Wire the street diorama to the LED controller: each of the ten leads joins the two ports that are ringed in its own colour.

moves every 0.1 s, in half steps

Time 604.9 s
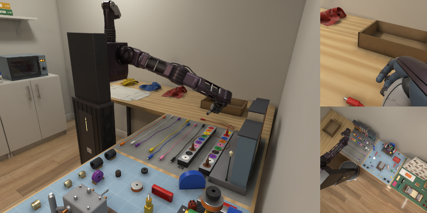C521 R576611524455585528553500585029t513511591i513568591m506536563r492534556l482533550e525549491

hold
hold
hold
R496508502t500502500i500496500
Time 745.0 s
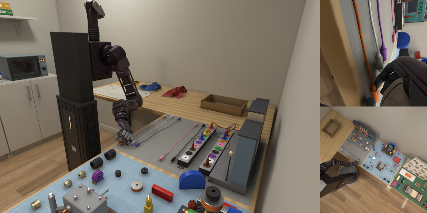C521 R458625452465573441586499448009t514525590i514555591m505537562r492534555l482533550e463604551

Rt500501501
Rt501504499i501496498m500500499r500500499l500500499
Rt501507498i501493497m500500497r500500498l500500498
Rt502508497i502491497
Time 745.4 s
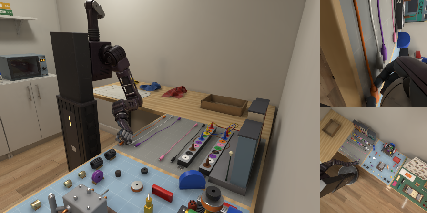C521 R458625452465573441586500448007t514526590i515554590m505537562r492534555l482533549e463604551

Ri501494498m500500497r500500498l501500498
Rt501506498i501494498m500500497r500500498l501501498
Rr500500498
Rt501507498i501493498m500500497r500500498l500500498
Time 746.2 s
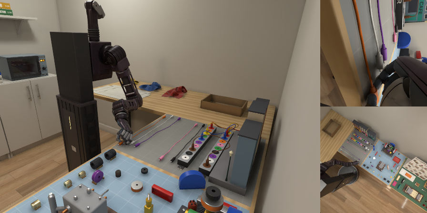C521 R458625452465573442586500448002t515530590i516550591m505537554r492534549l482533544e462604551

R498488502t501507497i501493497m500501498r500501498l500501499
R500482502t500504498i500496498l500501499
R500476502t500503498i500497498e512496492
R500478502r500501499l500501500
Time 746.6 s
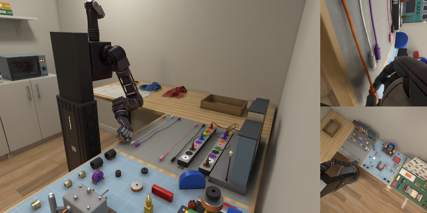C521 R458621452465573442586500448002t514529590i515550591m505538553r492535547l482534543e464604551

hold
R498496502t500504499i500496499m500500501
hold
hold
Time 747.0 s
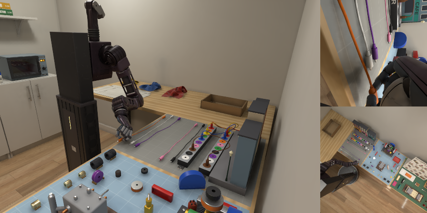C521 R458620452465573442586500448002t514529590i515550591m505538553r492536547l482535543e464604550

hold
R512490500504504496500t501506497i501495497r500500501
R528476501510508494500t501507496i501493496
R550460502518514489500m500500499r499500500
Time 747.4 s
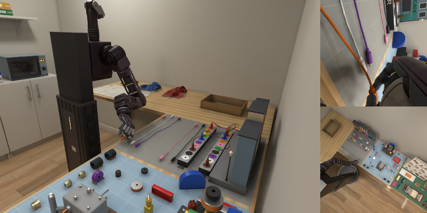C521 R461618452465576445584500446002t514529590i515550591m505538554r492536548l482535543e468603548

R568446500523520483500t501508496
R574438500525522481500t501508497r500501499e611432457
R576436502525522479500l500500499e625402462
R578440502525524477500e625376470
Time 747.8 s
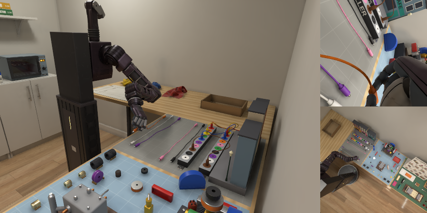C521 R476606452469588464575499434002t514529590i515550591m505538553r492536547l482535543e491588540

R578444500525524477500e609364479
R580452501523522477500t501509496i502492496e584362487
R584458501521522475500e560378494
R590468501519522475500t501510495i502490495
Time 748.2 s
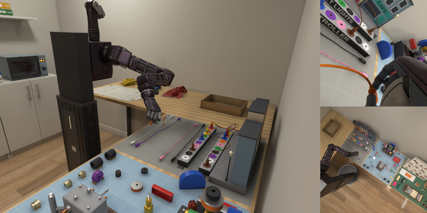C521 R494596453482597485563500422002t514530590i516550591m505538553r492537547l481535542e510561537

R596474503519522473500t501511493i501489493
R600482503517522473500t502513493i502487492
R602486503517522471500t502515491i503486491
R604488505515522470500t502516490i503485490
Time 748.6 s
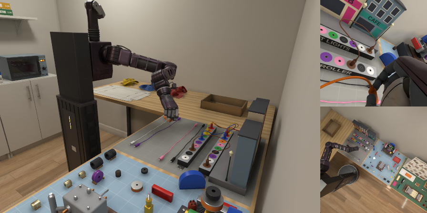C521 R516592453500600500548500413002t514530590i515550591m505538553r492537547l481535542e513550538

R602490505513522470500
R602490505513524468500
R602488503511524466500
R600490503509522468500
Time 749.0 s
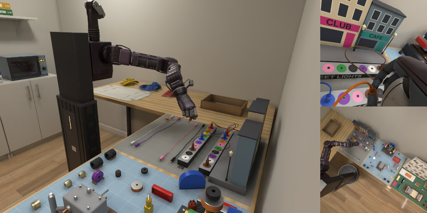C521 R542590454525596507531499405001t513530590i517550592m505538553r492537547l481535542e514544538

R602490505509522466500
R596494505507522466500
R590502507507524466500
R578512506505524466500
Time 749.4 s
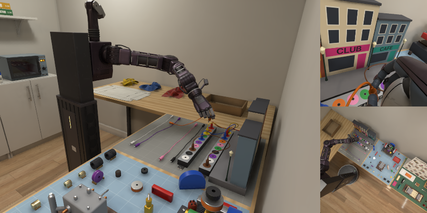C521 R563589455549587506514499401001t513530590i517550592m505538553r492537547l481535542e515541537

R568520504503524466500
R552534502501522466500t504515491i502484489
R540548499499522466500
R530560499499520470500
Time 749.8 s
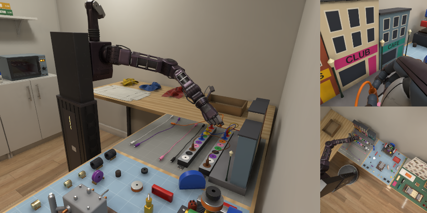C521 R575597454569573497498498400002t514530590i516550591m505538553r492537547l481535542e514546536

R524564501499516478500
R514558500500510486500
R506548500500506494500t503512494i502488493
R502532502t502507497i501492496
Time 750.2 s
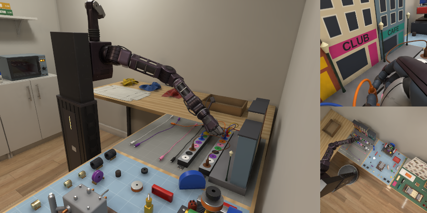C521 R579609454574566492491499400002t515530590i516550591m505538553r492537547l481535542e511556532

R500520502
R498508502
hold
hold
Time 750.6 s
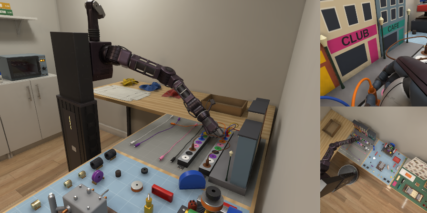C521 R579611454574567492491499400002t515529591i515549591m505538553r492537547l481535542e511557531

hold
hold
hold
R496498500
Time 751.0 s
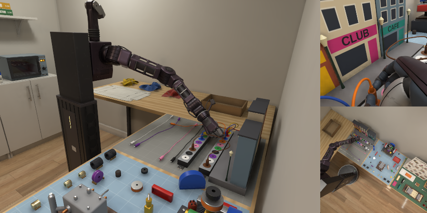C521 R579611454574567492491499400002t515529591i515549591m505538553r492537547l481535542e511557531

hold
hold
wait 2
Re492522502
Re486536506
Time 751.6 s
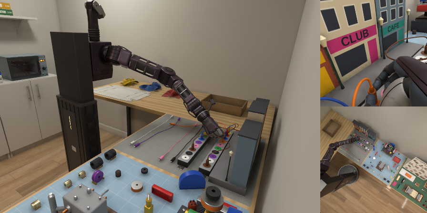C521 R579611454574567492491499400002t515529591i515549591m505538553r492537547l481535542e510559531

R498498502e484540503
Rt500508496e482542499
Re478546495
Re472548491
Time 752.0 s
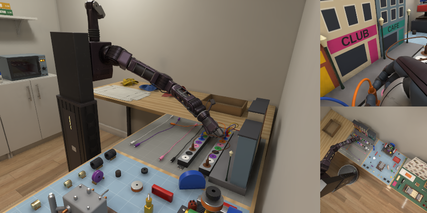C521 R579611454574567492491499400002t515529591i515549591m505538553r492537547l481535542e506568532

Re470548485
hold
hold
hold
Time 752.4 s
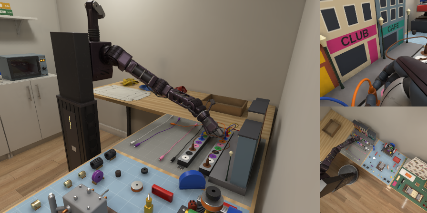C521 R579611454574567492491499400002t515529591i515549591m505538553r492537547l481535542e503574530

R498500502
R498504502
R498506502
R498506502
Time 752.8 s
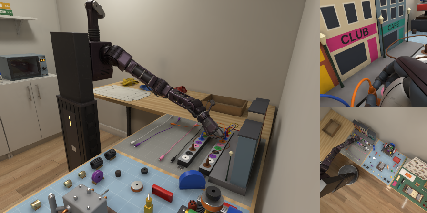C521 R579612454574567492491499400002t515529591i515549591m505538553r492537547l481535542e503574530

R498504502
R496502502
R496502502
R498502502
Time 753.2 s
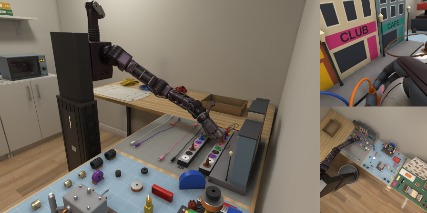C521 R579613454574567492491499400002t515529591i515549591m505538553r492537547l481535542e502575530

R498502502
R498502500
R498504502
Rt500509495i502491494
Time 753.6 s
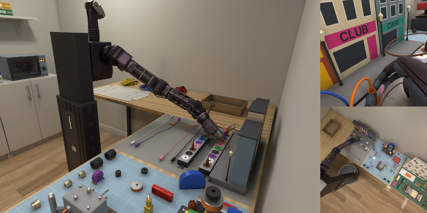C521 R579614454574567492491499400002t515529591i515549591m505538553r492537547l481535542e502575530

Rt499511494i502490493
Rt500513493i503488493
Rt500515492i503487492
Rt501516491i503486491
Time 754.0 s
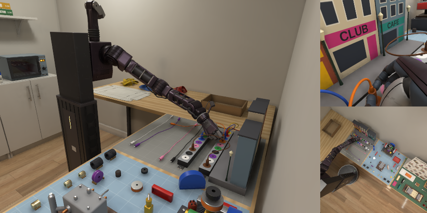C521 R579614454574567492491499400002t515529591i515549591m505538553r492537547l481535542e502575530

Rt501517490i503485490
hold
hold
hold
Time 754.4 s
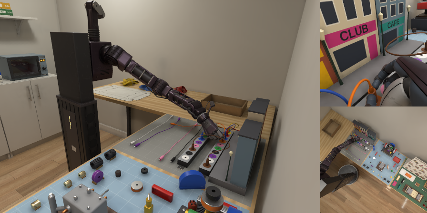C521 R579614454574567492491499400002t515529591i516549591m505538553r492537547l481535542e502575530

R498502502
R498506502
R498508502
hold
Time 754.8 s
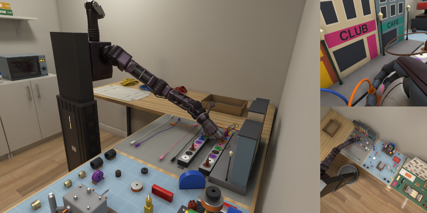C521 R578614454574567492491499400002t515529590i516549591m505538553r492537547l481535542e502575529

R500508502
hold
hold
hold
hold
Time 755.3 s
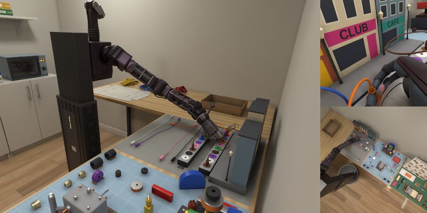C521 R579614454574567492491499400002t515529590i516549591m505538553r492537547l481535542e502575529

R498502502t501511494i501490494
R498498502t500503499i500497499
R498498502500496504500t500498500i500501500
R498496502500492508500t500496500i500503500
R498494500501486516500i500503500
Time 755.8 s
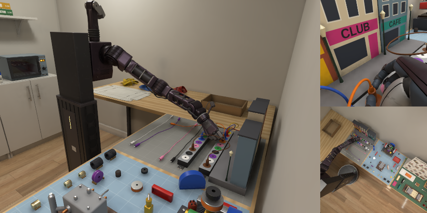C521 R579614454573568494493499400003t515528591i516550591m505538553r492537547l481535542e502575529

R498490498501480524500t500498500
R498488498499478526500m500499503r500499502l500499502
R498490498499476528500i499501500m500500505
R498490498497476528500m500500505r500498505l501498505
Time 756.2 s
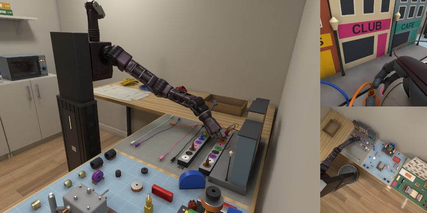C521 R578613454560580503507499400007t515526590i516553591m505537554r492536548l481535543e503573524

R498490500497476528500i499501500m500500505r500499503l501499503
R498490502495478528500m500500504
R500490500493478528500m500499504r500498503l500500501
R500492500493478528500l500500501
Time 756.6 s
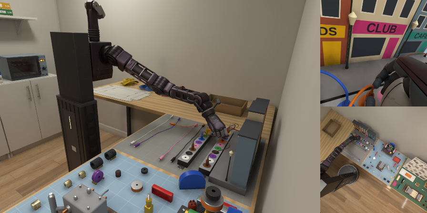C521 R578612454538592510526499403007t514526590i515554591m505537561r492534552l482533547e503568518

R498492500493478526500l500500501
R498492502493482520500r500500501l500500501
R498494502496488512500r500501501l500500501
Rl500500501
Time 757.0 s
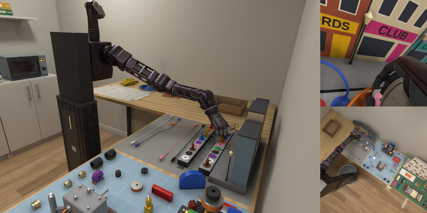C521 R577611454523597510538500408007t515526590i515554591m505536562r492533554l482533548e504564513

Rr500501501l501500502
hold
hold
R498500506t500504500i500496500
R500502506
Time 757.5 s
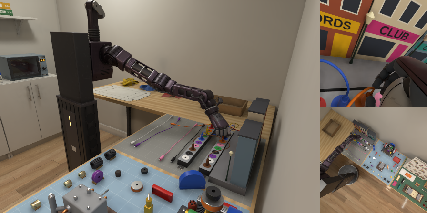C521 R577611454522597510539500408006t515526590i515553591m505536562r492534555l483533550e504564512

Ri500496500
R500500504t500502500i500496500
Rt500502500i500496500
R498498502t500502500i501496500
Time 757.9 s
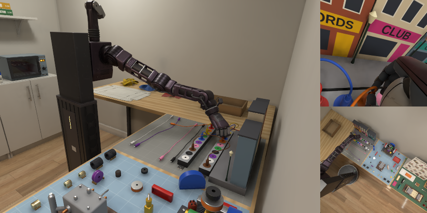C521 R578612454522597510539500408000t515530591i515547592m505536562r492534555l483533550e504564512

Rt500503500i501495500
Rt500499500i500499500
Rt500503498i500497498l500500499
R496500502t501507496i501494496m500500498r500500498l500500498
R496504500t501509495i502492495m500500497
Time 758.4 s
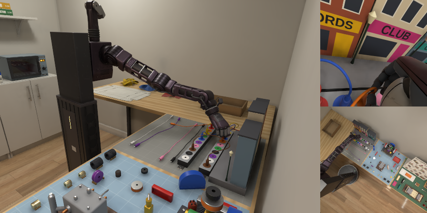C521 R578612454522597510539500408000t515530591i516546592m505536562r492534555l482533549e504563512

R496510500t501509496r500500497l500500498
R498518502i501492496m500500497l500500498
R500524504m500500497r500500498
R500530506r500500498l500500498
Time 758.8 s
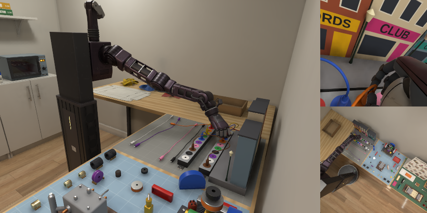C521 R578613453523597509538499408000t515531589i518547592m505536558r492534552l482533547e503563510

Rm500500497r500500498
hold
Rm500500498r500500498l500501498
hold
Rm500501498r500501498
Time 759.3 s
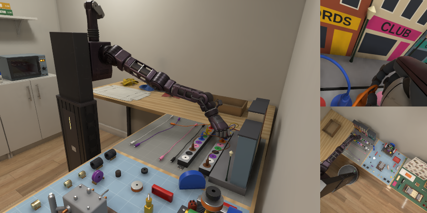C521 R578614453523597509538499408000t514531589i517546591m505536555r492534549l482534544e503562509

R500522506
hold
Rm500501499r499501499l500501499
R502522506
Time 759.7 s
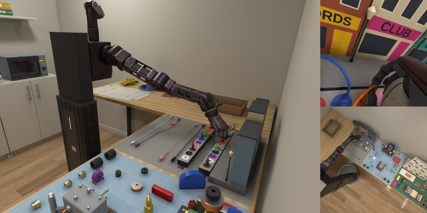C521 R578614453523597509538499408000t514530589i517546591m505538553r492535548l482535543e503562508

hold
hold
hold
R502524504
R500524506
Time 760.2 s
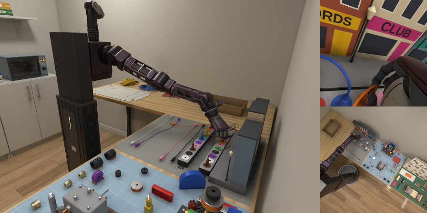C521 R578614453523597509538499408000t514530589i517546591m505538552r491535547l482535543e503561507

R498524508
hold
R500524506
hold
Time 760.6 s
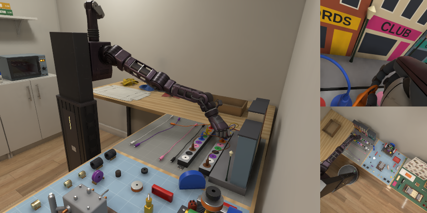C521 R578614453523597509538499408000t514530589i517546591m505538552r491535547l482535543e503562508

hold
R500512504t501507499i500494498r500501500
R498500502t500502499i499498499
R498494504t500499500i500501500r500499500
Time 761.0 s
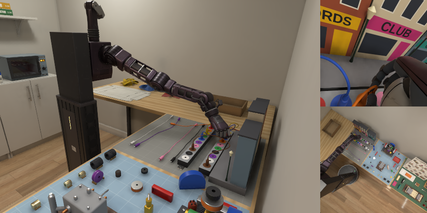C521 R578614453523597510539500408000t514530589i517546591m505538552r491536547l482535543e503562509

R494484504t500496500i500504500r500499500
R480468497498496502500t500496500i500505500
R466454493498494502500i500506500m500499501r500500501l500499501
R464432493498488506500t500499501i499505500m500499505l500500502
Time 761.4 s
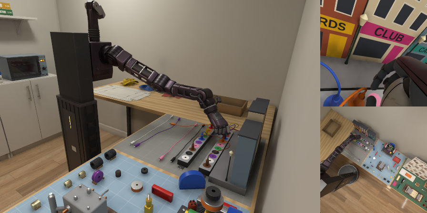C521 R575608452521597509541500409006t514526589i517550591m505538553r492535548l482535543e504565514

R464414499496480508500t500499501i498503500r500499505l500498504
R455420521496474510500m500500505r500499504l500499502
R441434546494472510500t500499501m500500505l501499504e508512560
R428456566494472508500i499501501r500500502l501499503e513508588
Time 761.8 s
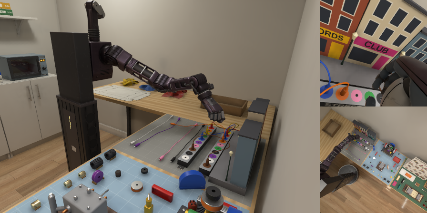C521 R567593454515599509553500415008t514525590i515553591m505537558r492534552l481534546e506567523

R424474576496472506500m500500503l501499503e513496598
R428488574500468504500r500500502e515478591
R438496566502464502500r500500502l500500501e521448581
R452506553504462500500m500500501e528420557
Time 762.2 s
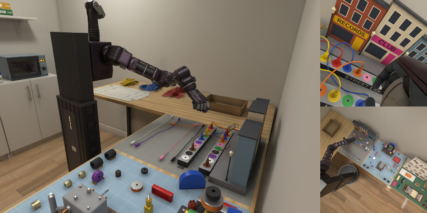C521 R552588469510599509571499429009t514525591i514554592m505537562r492534554l482533549e509562542

R465510541504460500500e529402529
R475512529506460498500e526400497
R481514523508460498500e519408479
R485514524508460496500e513412464
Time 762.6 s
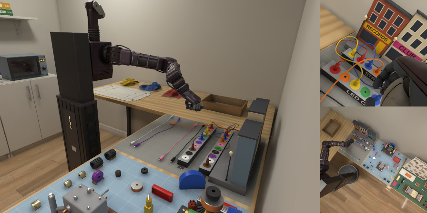C521 R545590477509598515588500452009t514525591i514554592m505537562r492534555l482533550e514542544

R487514524508460496500e510416452
R485514522510462498500e502426444
R485514520510460498500e496434436
R485512520508460498500e492446438
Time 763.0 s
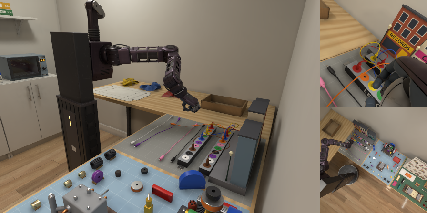C521 R542594483505597525598500483009t514525591i514554592m505537562r492534555l482533550e515526533

R485512522508462500500e490460442
R487512522510462500500e490474446
R487514522510462500500e488480446
R487514522508462502500e488486450
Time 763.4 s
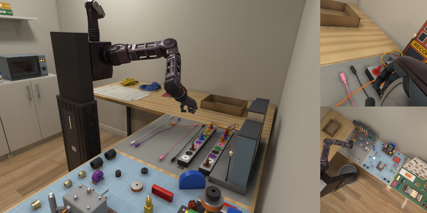C521 R539596487498595531600500508009t514525591i514554592m505537562r492534555l482533550e513519522

R487514522508462502500e487492456
R487512522510460502500e487498458
R487512524510460502500e489504462
R487514524508462504500e489504466
